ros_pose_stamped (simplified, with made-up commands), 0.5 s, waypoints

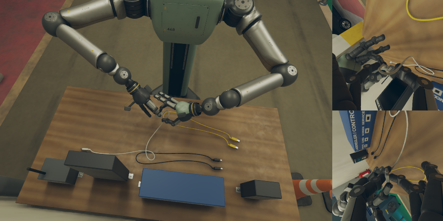R 495 -82 961, 40 69 -61, -47 -41 -78, 4, tips 0 -12 145, 23 77 145, 0 9 145, -23 77 145. L 496 -54 953, 0 -84 -54, 66 40 -64, 31, tips 0 25 145, 23 -102 129, 0 -23 147, -23 -102 129. Base. Camera 876 -22 1724, -47 -2 -88, -10 99 2
right_pose: {position: {x: 0.4946, y: -0.0820, z: 0.9614}, orientation: {x: -0.838, y: 0.319, z: -0.070, w: 0.437}}
right_gripper: {position: 0.0037}
right_thumb: {thumb_x: 0.0000, thumb_y: -0.0121, thumb_z: 0.1450}
right_index: {index_x: 0.0230, index_y: 0.0773, index_z: 0.1450}
right_middle: {middle_x: 0.0000, middle_y: 0.0093, middle_z: 0.1453}
right_ring: {ring_x: -0.0230, ring_y: 0.0773, ring_z: 0.1450}
left_pose: {position: {x: 0.4956, y: -0.0542, z: 0.9530}, orientation: {x: 0.310, y: 0.819, z: -0.452, w: 0.168}}
left_gripper: {position: 0.0306}
left_thumb: {thumb_x: 0.0000, thumb_y: 0.0251, thumb_z: 0.1451}
left_index: {index_x: 0.0230, index_y: -0.1024, index_z: 0.1293}
left_middle: {middle_x: 0.0000, middle_y: -0.0232, middle_z: 0.1467}
left_ring: {ring_x: -0.0230, ring_y: -0.1024, ring_z: 0.1293}
base: {forward: 0.0000, left: 0.0000, turn_left: 0.000}

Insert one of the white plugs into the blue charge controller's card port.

right_pose: {position: {x: 0.4943, y: -0.0818, z: 0.9617}, orientation: {x: -0.838, y: 0.319, z: -0.070, w: 0.436}}
right_gripper: {position: 0.0000}
right_thumb: {thumb_x: 0.0000, thumb_y: -0.0024, thumb_z: 0.1411}
right_index: {index_x: 0.0230, index_y: 0.0768, index_z: 0.1449}
right_middle: {middle_x: 0.0000, middle_y: -0.0039, middle_z: 0.1392}
right_ring: {ring_x: -0.0230, ring_y: 0.0768, ring_z: 0.1449}
left_pose: {position: {x: 0.4914, y: -0.0570, z: 0.9572}, orientation: {x: 0.301, y: 0.784, z: -0.502, w: 0.206}}
left_gripper: {position: 0.0297}
left_thumb: {thumb_x: 0.0000, thumb_y: 0.0257, thumb_z: 0.1449}
left_index: {index_x: 0.0230, index_y: -0.1027, index_z: 0.1291}
left_middle: {middle_x: 0.0000, middle_y: -0.0230, middle_z: 0.1467}
left_ring: {ring_x: -0.0230, ring_y: -0.1027, ring_z: 0.1291}
base: {forward: 0.0000, left: -0.0002, turn_left: 0.000}
